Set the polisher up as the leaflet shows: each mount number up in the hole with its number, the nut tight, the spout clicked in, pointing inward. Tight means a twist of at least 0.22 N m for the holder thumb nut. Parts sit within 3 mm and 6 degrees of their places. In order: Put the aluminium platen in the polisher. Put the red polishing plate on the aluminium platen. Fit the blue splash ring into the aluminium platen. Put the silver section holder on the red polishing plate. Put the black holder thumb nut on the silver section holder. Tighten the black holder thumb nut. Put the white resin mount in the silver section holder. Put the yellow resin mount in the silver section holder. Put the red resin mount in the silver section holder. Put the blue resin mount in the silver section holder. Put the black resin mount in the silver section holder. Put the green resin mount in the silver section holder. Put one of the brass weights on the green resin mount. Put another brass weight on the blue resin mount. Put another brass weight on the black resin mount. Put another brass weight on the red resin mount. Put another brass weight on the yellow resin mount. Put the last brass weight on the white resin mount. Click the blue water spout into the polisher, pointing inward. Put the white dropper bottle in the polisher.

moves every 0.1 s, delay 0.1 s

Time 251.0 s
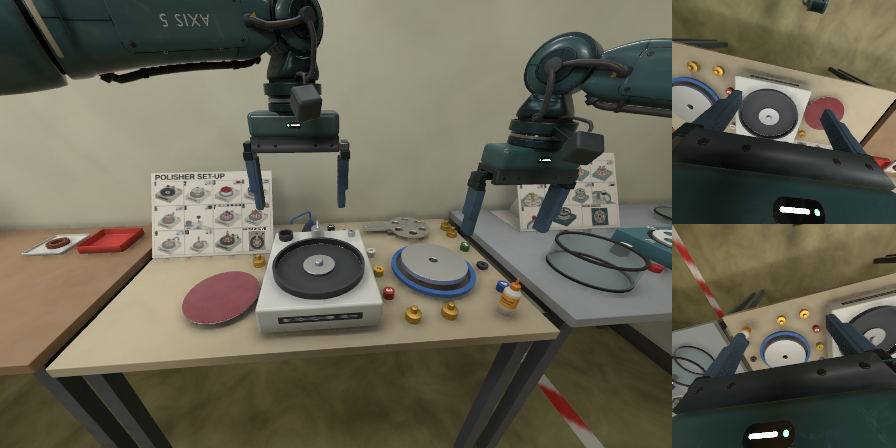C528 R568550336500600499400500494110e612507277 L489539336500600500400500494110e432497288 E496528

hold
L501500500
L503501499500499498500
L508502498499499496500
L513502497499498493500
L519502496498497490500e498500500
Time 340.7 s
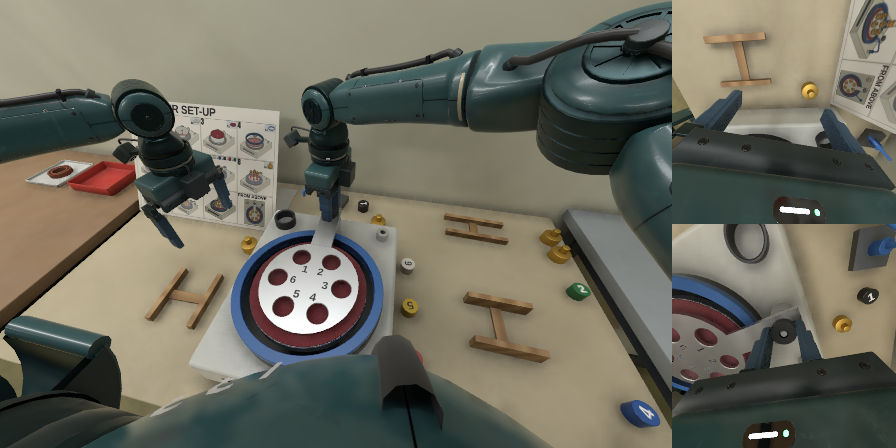C545 R499591346501600500537500593037e551517297 L437587336500600500546500589110e380531286 E512545

hold
R500500500500487500500
R500500500500466500500
R500501500500450500500e504505502
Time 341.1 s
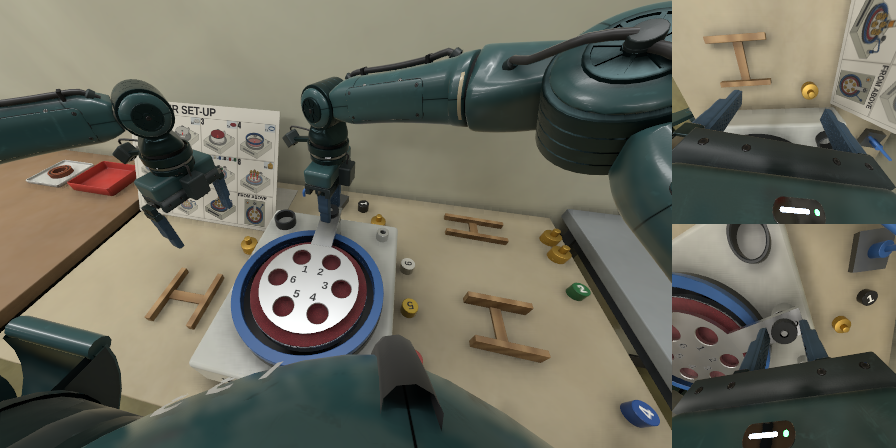C545 R499590346501600500531500595043e552517297 L437587336500600501546500589110e380531286 E512545

R501501500500444500500
R500500500500444500500
R500500500499444500500e504507502
R500500500499444499500
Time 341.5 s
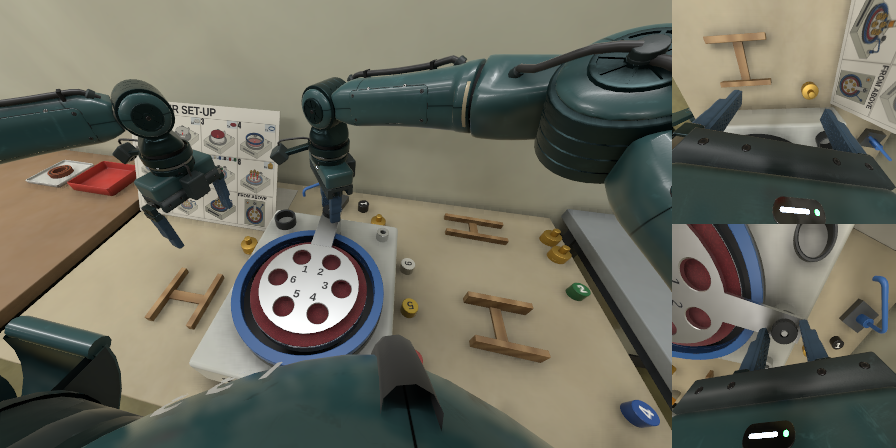C545 R499590346501600500456500590043e554520298 L437587336500600501546500589110e380531286 E512545

R500500500500444499500
R500500500500444500500e503506502
R500500500499444500500
R500500499499444500500
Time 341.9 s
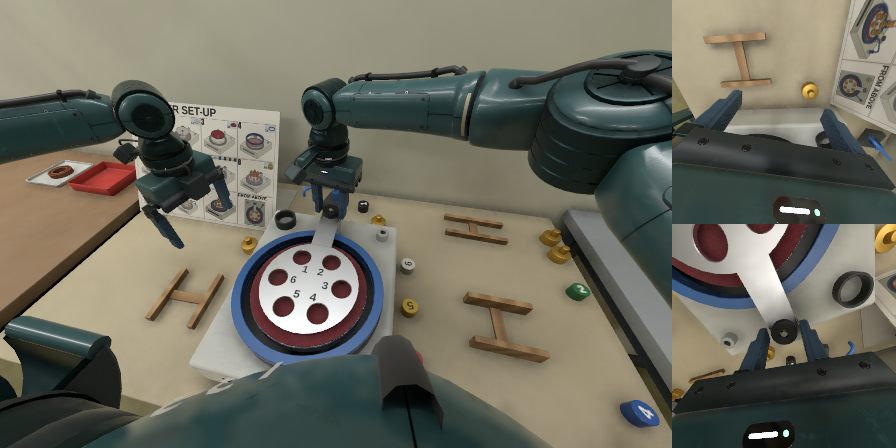C545 R499590346501600500404501530043e555523299 L437587336500600501546500589110e380531286 E512545

R500500500500445500500e503505501
R500500500500445500500
R500500500500444499500e500504501
R500500500500444499500
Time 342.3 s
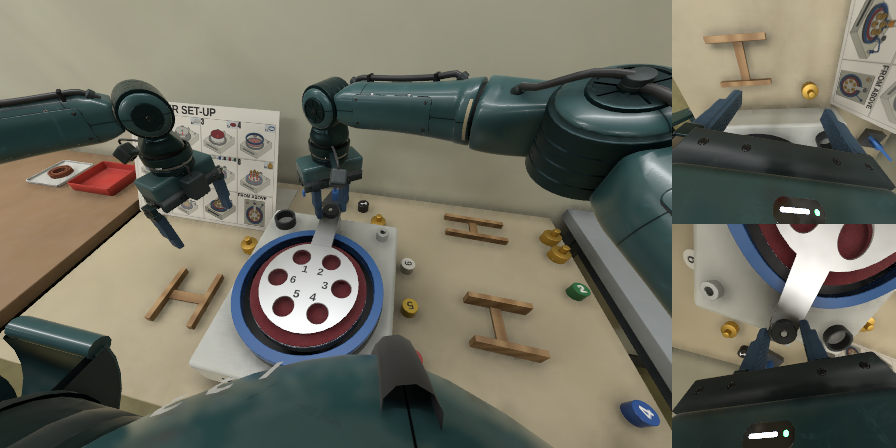C545 R499590346501600500413501451043e556525299 L437587336500600501546500589110e380531286 E512545

R500500500500444499500e500504501
R500500500499444500500
R500500500499443500500e500504501
R501500500500444500500
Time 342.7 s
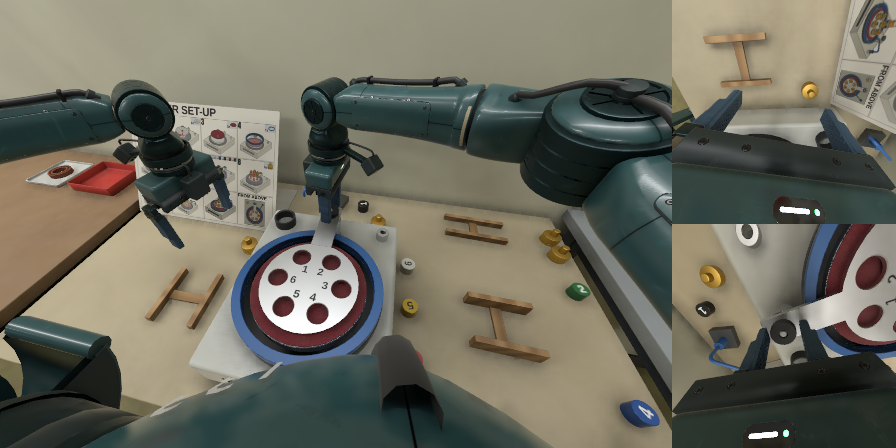C545 R499590346501600500476500403043e557527300 L437587336500600501546500589110e380531286 E512545

R500500500500444500500
R500500500500444500500e500503501
R499501500500444499500
R500500500500444499500
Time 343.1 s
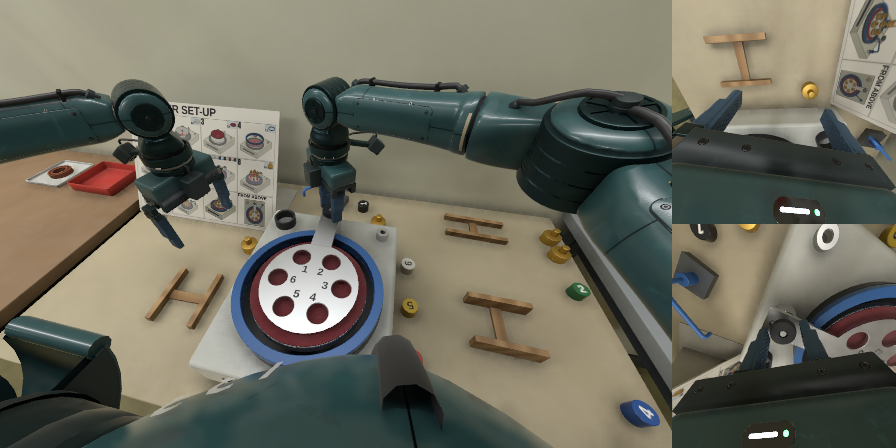C545 R499590346501600500555499416043e557529300 L437587336500600501546500589110e380531286 E512545

R500500500500444500500e501503501
R501500501500444500500
R500500500500444500500
R500500499499456500500e501502500
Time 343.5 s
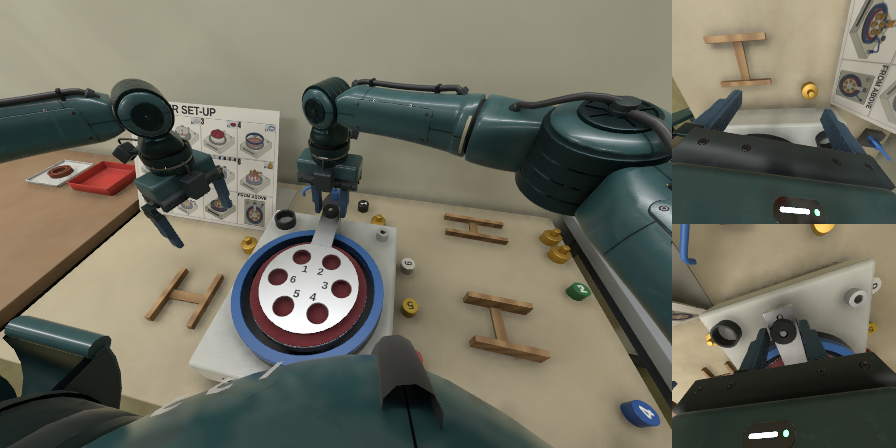C545 R499590346501600500599499483043e558530300 L437587336500600501546500589110e380530286 E512545

R500500500500478500500
R500500501500494500500
hold
R500500500500500500460
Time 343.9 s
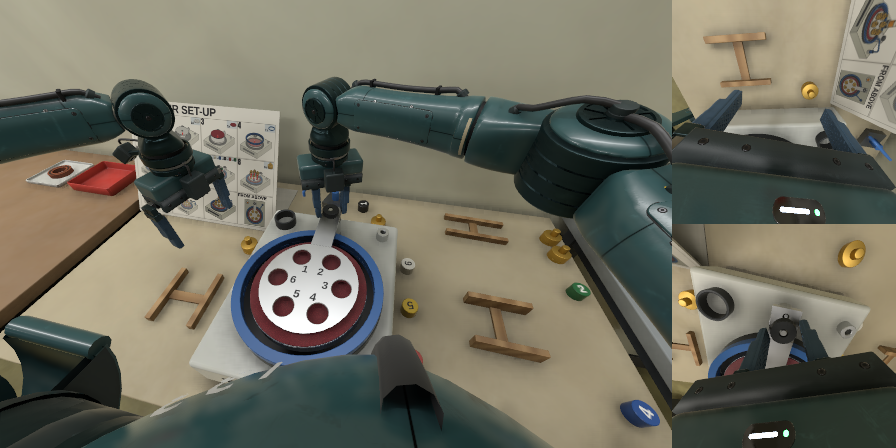C545 R499590346501600500597499523043e558531300 L437587336500600501546500589110e380531286 E512545

R499500499500500500460
R500500500500501500461
R500500500
hold
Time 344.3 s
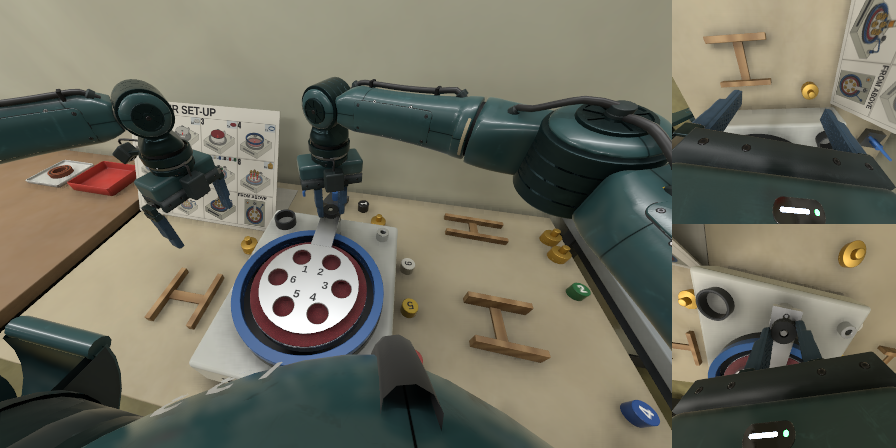C545 R499590346501600500597499523033e558531300 L437587336500600501546500589110e380531286 E512545

hold
R500500500500511500500
R500500500500532500500
R500500500500548500500e500497499
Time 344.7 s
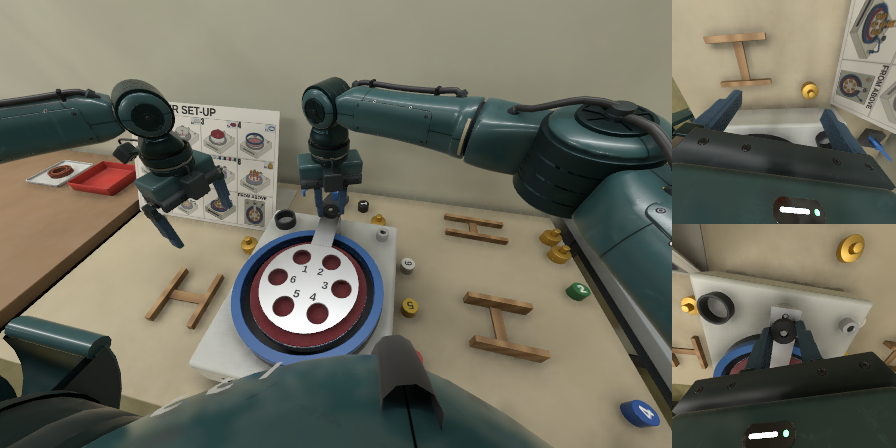C545 R499590346501600500599499510033e558531300 L437587336500600501546500589110e381531286 E512545

R500500500500553500500
R500500500501553500500e500495499
R501500500501553500500
R501500500500554500500e500496499
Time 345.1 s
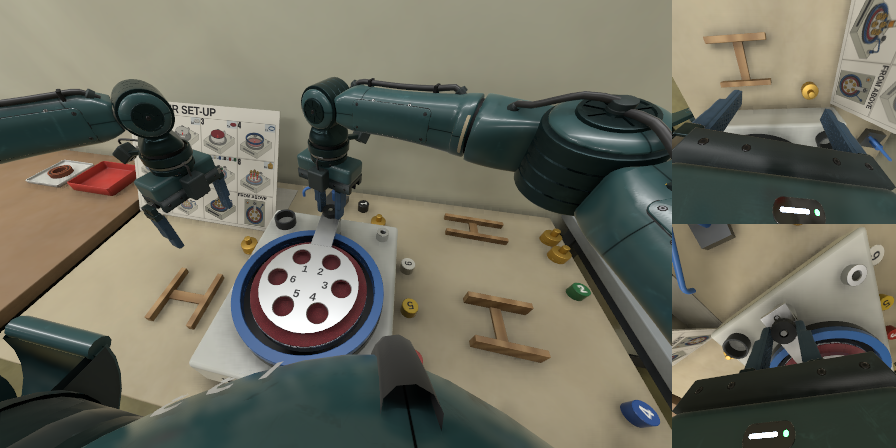C545 R499590346501600500579499439033e557530300 L437587336500600500546500589110e381531286 E512545

R501500500500554501500
R501500500501553500500e500495499
R501499500501554500500
R501499499501554500500e500494499
